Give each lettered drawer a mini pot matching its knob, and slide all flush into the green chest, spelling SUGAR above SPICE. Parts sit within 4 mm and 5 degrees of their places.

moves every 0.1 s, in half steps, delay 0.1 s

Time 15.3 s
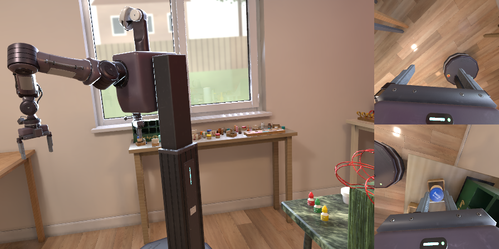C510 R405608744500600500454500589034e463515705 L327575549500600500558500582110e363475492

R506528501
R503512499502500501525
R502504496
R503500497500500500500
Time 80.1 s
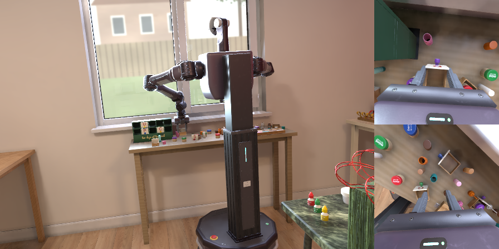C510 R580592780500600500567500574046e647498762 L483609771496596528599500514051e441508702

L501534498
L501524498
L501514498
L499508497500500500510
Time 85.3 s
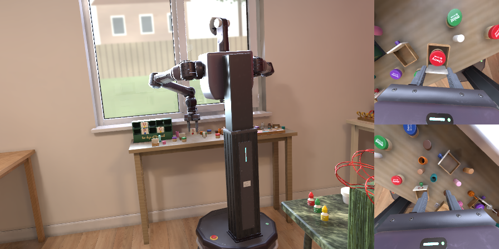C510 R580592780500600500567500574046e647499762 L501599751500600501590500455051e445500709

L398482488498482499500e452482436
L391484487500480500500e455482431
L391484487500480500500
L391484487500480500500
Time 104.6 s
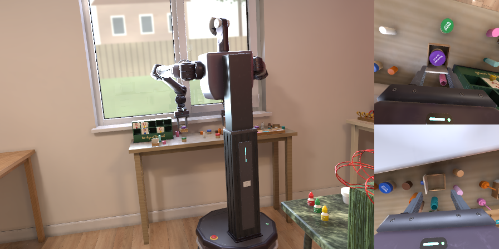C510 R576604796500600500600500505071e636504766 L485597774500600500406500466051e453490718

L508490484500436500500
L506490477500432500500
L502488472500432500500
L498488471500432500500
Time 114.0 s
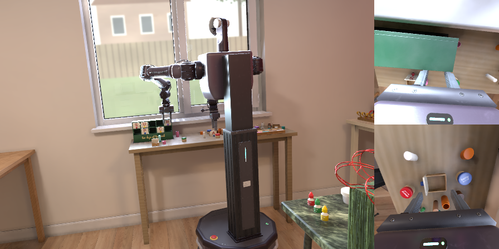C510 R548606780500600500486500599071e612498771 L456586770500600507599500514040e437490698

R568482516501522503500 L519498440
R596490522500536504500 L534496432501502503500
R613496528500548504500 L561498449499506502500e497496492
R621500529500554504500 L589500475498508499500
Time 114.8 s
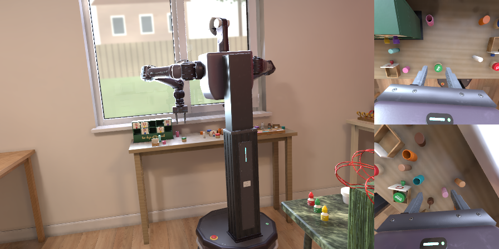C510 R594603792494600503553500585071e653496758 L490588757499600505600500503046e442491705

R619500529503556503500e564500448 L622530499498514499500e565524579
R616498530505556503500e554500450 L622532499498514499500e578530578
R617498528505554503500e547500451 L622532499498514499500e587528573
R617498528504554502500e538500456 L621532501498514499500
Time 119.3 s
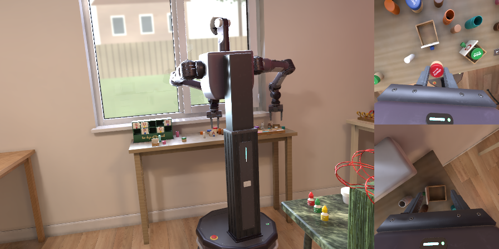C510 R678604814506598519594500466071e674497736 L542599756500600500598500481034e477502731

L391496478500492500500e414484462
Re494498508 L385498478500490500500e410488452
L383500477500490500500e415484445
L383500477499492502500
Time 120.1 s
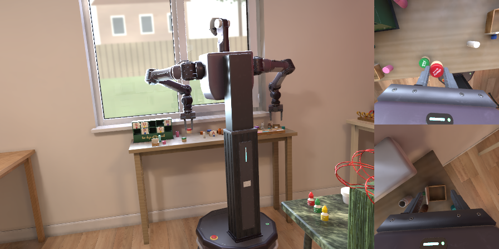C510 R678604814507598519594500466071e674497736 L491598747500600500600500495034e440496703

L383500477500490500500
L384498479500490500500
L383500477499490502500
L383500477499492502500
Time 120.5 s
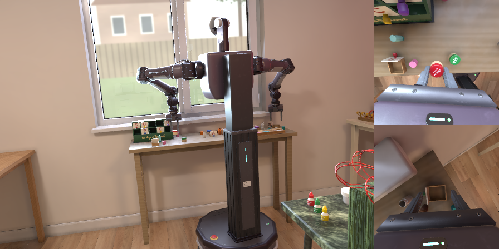C510 R678604814507598519594500466071e673497737 L464598742500600500600500503034e432494685

L385500478500492500500e484492444
L389502477500490500500e490492456
L407504481502492501500
L430504485502494501500
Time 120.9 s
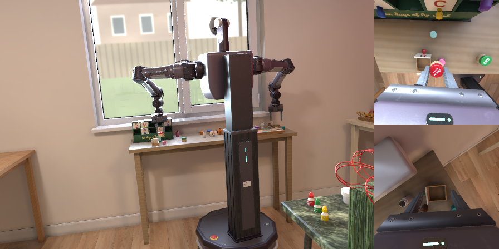C510 R677604814507598519594500466071e673497737 L439599737500600500600500509034e429493674

L454500490499496502500
L474500495
hold
L499498497
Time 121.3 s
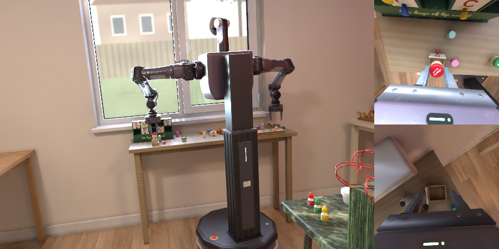C510 R678604814507598519594500466071e673497737 L434599737500600500599500511034e429493672

hold
L499498497
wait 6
L501500498
hold
hold
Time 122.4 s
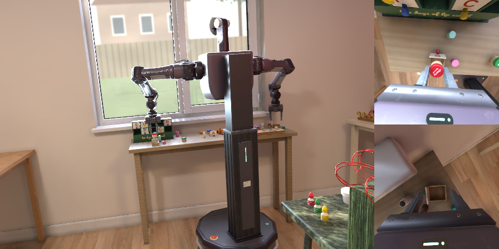C510 R678604814507598519594500466071e673497737 L434599737500600500599500511034e429493672

R499518502 L502528492
R499538506 L502556486501500498500
R498542508 L501556487
R499538506 L499544493
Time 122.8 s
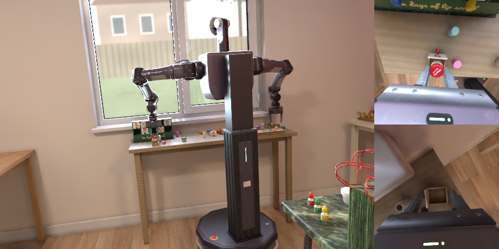C510 R677611815507598518594500466071e670499741 L434608735500600500599500511034e429496674

R501528503 L498528495
R502518501500500500484 L500514496502500501525
hold
hold
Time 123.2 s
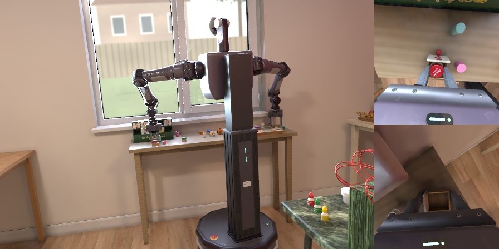C510 R678616816506598518594500466065e668502743 L434613734500600500599500511034e429498675

hold
hold
hold
R501498498501500498492
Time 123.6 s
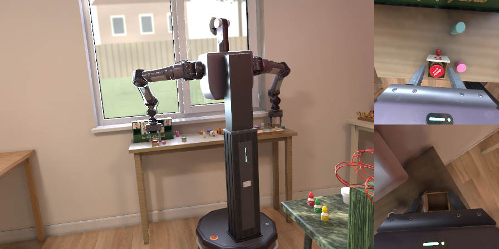C510 R678616816507598518594500466061e668502743 L434613734500600500599500511059e429498675

hold
R499498497
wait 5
R499494497 L499500502
R500476496 L499504522e507496536
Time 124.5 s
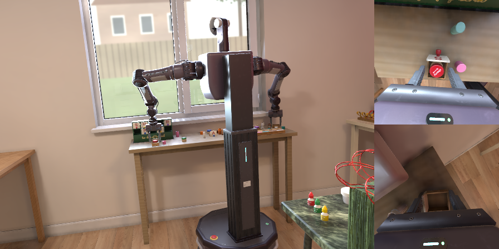C510 R678616816507598518594499466061e668502743 L434613734500600500599500511059e429498675

R499452493 L499506541e512500554
R492430490 L497504540500500500500e512508545
R478422485499498502500 L498502523500500500486
R447440477499492502500 L498500510
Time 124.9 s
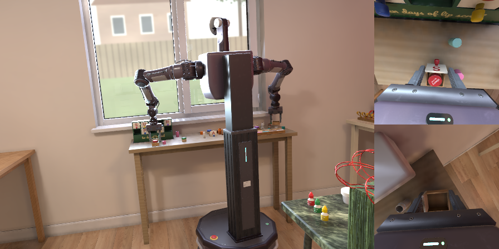C510 R677604815507598519594500466061e674496736 L434614742500600500599500510059e431498683

R420468468500484500500
R400488463500478500500
R390496462500474500500
R388500461500472500500
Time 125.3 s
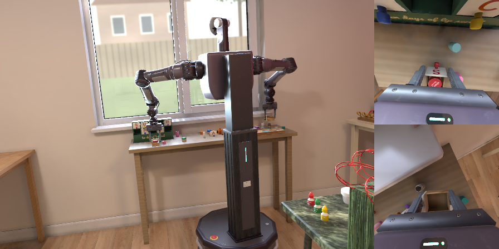C510 R658598808504598520598500479061e676495732 L434614743500600500599500511052e432499684

R387500463500472500500e492498518
R387498463499472502500e486496526 L501500498500500500492
R390498462499472502500e484498530 L501496498
R391500460500472500500 L501476498
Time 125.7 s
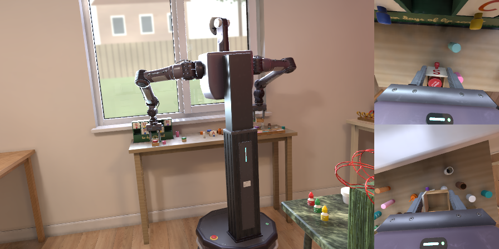C510 R630598799499598520600500504061e674495736 L434614743500600500599500511051e432498684

R390498462500472500500 L499452497
R390498462499474502500 L495434497500502500500
R390498462499472502500 L493430497500508500500
R389498464500472500500e445502561 L490450498500526500500
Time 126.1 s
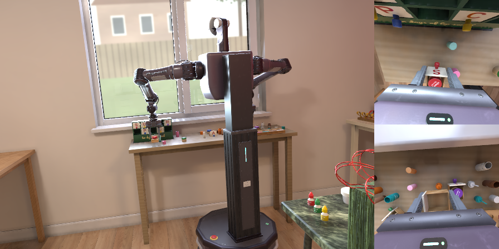C510 R608598792496598519598500522061e667496745 L433603743500600501600500509051e430494678

R389500464500472500500e438500564 L488480497498546499500
R389498464500472500500e428508559 L487496499498558499500
R391498465500474500500e427508557 L487498500500564500500
R390498462499472502500e418508553 L484498497502566501500
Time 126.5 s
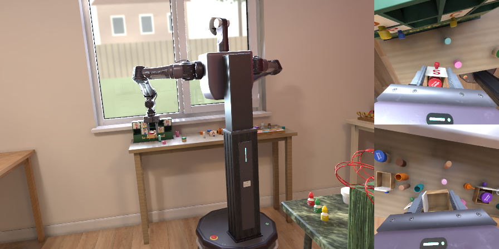C510 R583598784492598518590500543061e652497759 L430599743500600500596499472051e430491679

R390498462499472502500e412510547 L483496494502568501500
R391498463500472500500e406512542 L480496495500568500500e502500505
R391498465502472501500e400510535 L478496496500568500500
R391500465502474501500e399510528 L476498495499568502500
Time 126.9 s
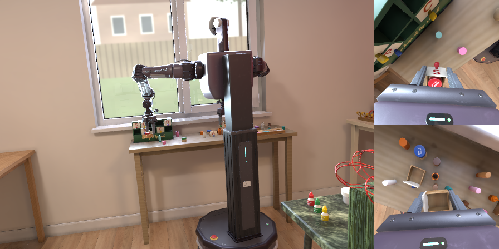C510 R555598775488598516577500564061e631499768 L425598742501600500565500424051e430491678

R391498465499474502500e397510518 L475496497499568502500e501506507
R391500463499472502500e396514509 L475496497500566500500
R393502464500472500500e395512502 L476498495500566500500
R393504464500472500500e394510495 L477496498502568501500e500506509
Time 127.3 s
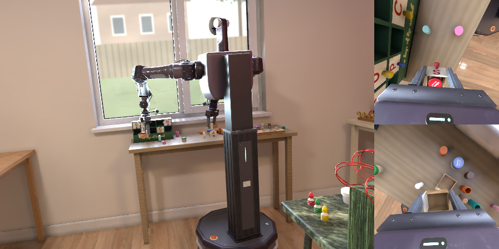C510 R533598768485598513564500577061e608502771 L419598742500600500525500403051e430491679

R396506467501474503500e400510487 L475496497502568501500
R412508470501478503500 L474498495500568500500
R433506478500482500500 L475494497500568500500e503506512
R458504485500490500500 L478496496499568502500
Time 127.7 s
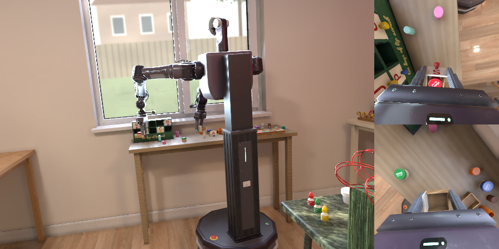C510 R511600762483598510549500587061e589504767 L413598742501600500472500404051e430491679

R477506492 L476498495499568502500
R493524497 L477494498502568501500e502506510
R500544500 L478494499502568501500e502506510
R503548499 L479498497500568500500e501510516
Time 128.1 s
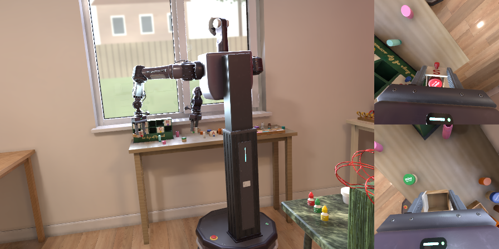C510 R506605760483598509546500589061e585507765 L407598741500600500428500431051e430492680

R503542499 L483498499500568500500
R503534499 L487498500500564500500
R503524499 L487494505500554500500e506510520
R503514499 L485496509499536502500
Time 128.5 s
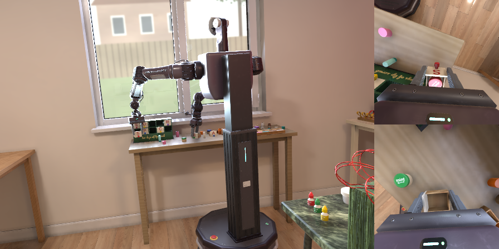C510 R506614761483598509546500589061e584512764 L402598742500600500402500478051e431493682

R503508499500498500510 L488498512499516502500
L492496518502506501500
L496496518
L499498511
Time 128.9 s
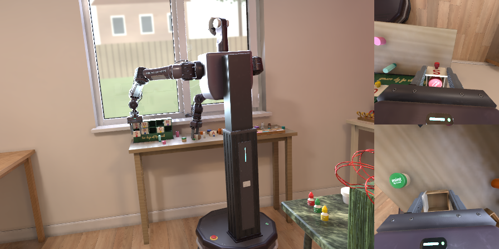C510 R506616761483598509546500589062e583512763 L400598745500600500401500486051e432494687

hold
hold
hold
L503496497
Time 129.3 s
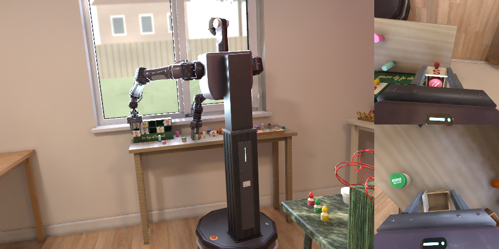C510 R506616761483598509546500589071e583512763 L399598746500600500401500486051e432494687

hold
R507500499
hold
R504498500
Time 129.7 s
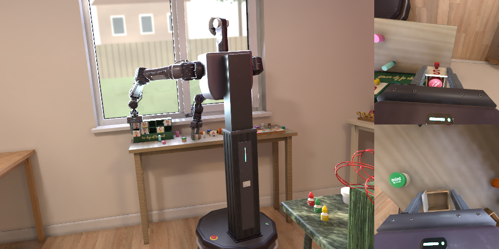C510 R506616761483598509546500589071e584512764 L399598746500600500401500486051e432494687

hold
R503498499
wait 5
R503488499
R503470499
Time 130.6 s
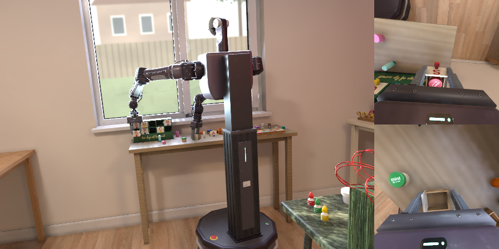C510 R507614761483598509546500589071e584512764 L399598746500600500401500486051e432494687

R503458499
R503456499e499474506
R502468496
R501486498
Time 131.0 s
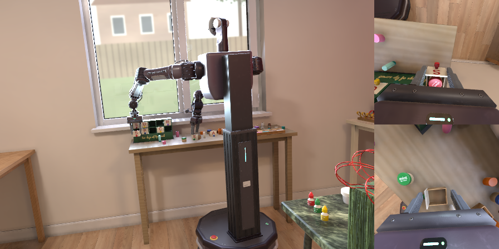C510 R507607761482598509546500589071e585507766 L399598746500600500401500486051e432494687

hold
hold
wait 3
L505496498
hold
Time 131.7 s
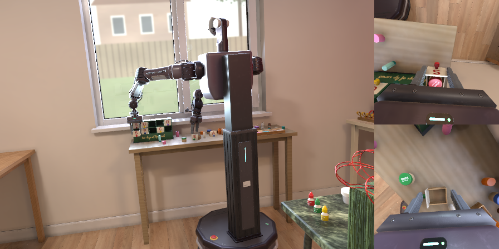C510 R506607761483598509546500589071e585507766 L400598746500600500401500486051e432494687

L503496497
hold
hold
R516486503500500500519 L502496505
R536476508 L502496514500498500500
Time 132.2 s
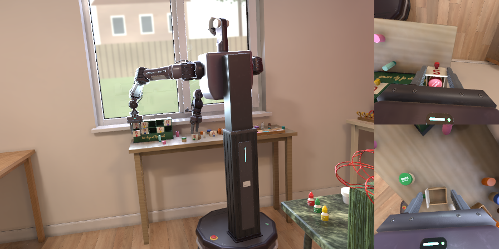C510 R509605761483598509546500589071e587506766 L399598747500600500401500486051e433494688

R563478516498500499500 L501498527
R586484520497500497500 L500498538
R601484525496500494500e574474517 L498498547
R608484528497500492500 L495500548
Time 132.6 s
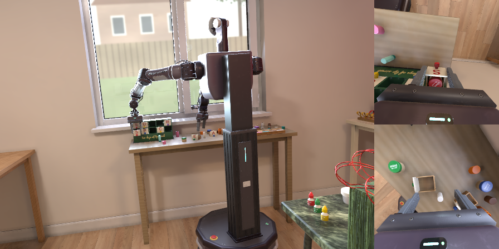C510 R528601766486599507546500589090e602502770 L398598757500600500401500485051e438497698

R611482527497500492500 L496500538
R612482525495500491500 L500498524500500500510
R612480525495500491500e582472494 L502496510500500500507
R611482527495500491500e580472489
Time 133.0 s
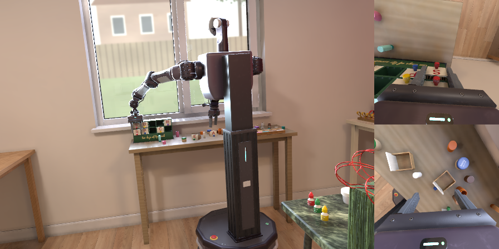C510 R553597773492600504546500589090e622496770 L397598762501600499401500485059e445502709

R608482528495500491500e578478483
R603482525495500491500e570480482
R586484520497500492500e552484482
R564484514496500494500e535486485
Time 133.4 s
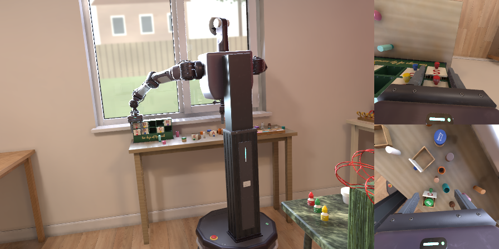C510 R571594778497600501546500589090e639491766 L398598762501600500401500485058e445502709

R540488510498500495500
R524494505 L504500491502500501500
L505498480508500502500
R503498499 L506494472513502501500
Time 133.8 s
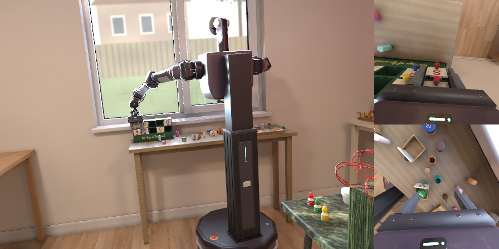C510 R578592779499600500546500589090e643490764 L398599761500600502401500485058e441500703

L504492478510502502500
L505496489504500502482
L505498498
L504498500500500500500
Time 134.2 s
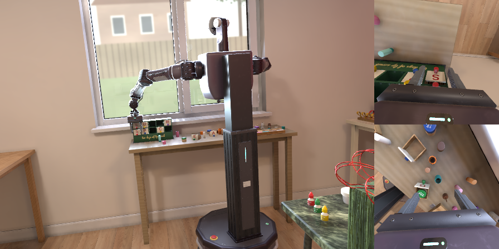C510 R577592779500600500546500589090e642490764 L398598758499600506401500486058e436497695

hold
hold
hold
L503498499
